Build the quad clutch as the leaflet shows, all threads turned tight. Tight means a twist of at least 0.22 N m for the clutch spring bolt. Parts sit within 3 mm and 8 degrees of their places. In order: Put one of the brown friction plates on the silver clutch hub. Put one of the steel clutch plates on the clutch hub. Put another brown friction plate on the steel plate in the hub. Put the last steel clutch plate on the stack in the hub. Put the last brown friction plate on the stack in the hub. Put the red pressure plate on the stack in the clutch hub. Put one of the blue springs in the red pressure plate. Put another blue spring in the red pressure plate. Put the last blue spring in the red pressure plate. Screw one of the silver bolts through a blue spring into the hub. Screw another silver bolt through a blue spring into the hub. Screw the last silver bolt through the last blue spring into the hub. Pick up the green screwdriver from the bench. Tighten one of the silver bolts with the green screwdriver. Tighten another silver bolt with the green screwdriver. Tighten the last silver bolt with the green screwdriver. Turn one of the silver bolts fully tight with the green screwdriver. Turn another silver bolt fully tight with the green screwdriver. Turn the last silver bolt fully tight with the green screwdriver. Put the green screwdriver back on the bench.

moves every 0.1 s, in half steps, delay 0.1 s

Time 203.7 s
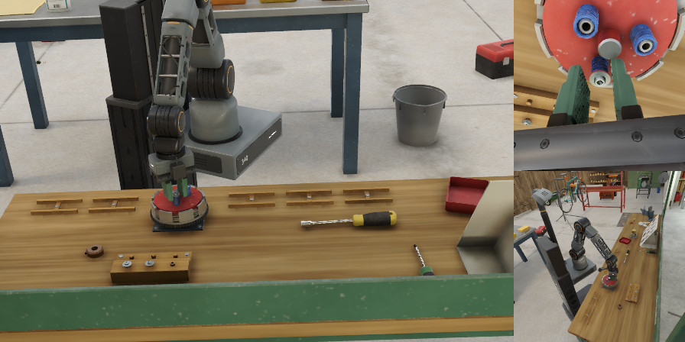C529 R441714601500600500587500549020e453602658

hold
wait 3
R500500500500540500500
R500500500500580500500
R500500500500596500500
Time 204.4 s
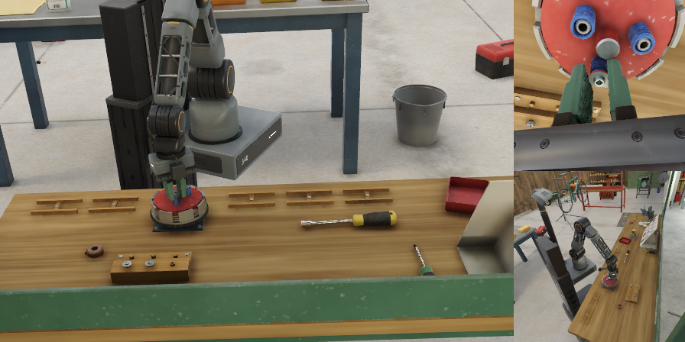C529 R441714601500600500595500530019e453602658

R500500500500596500500
R500500500500598500500
R500500500500598500500
R500500500499596499500
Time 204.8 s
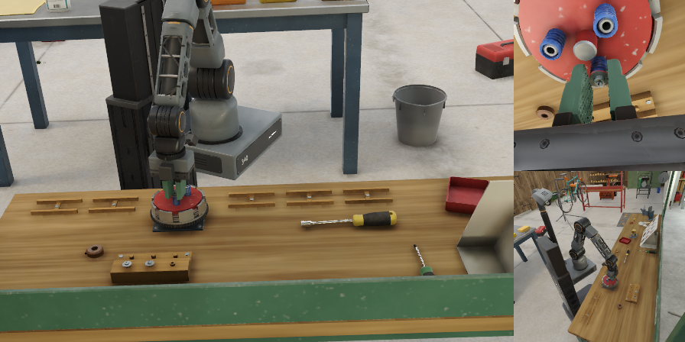C529 R441714601499600500592501460019e453603658

R500500500500596497500
R500500500500598497500
R500500500499598499500
R500500500500598500500
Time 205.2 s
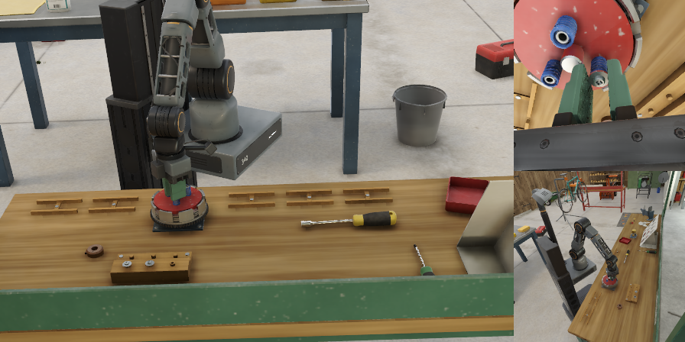C529 R441714601500600501543501410019e453603658

R500500500500594500500
R500500500500586500500
R500500500499570499500
R500500500499548499500
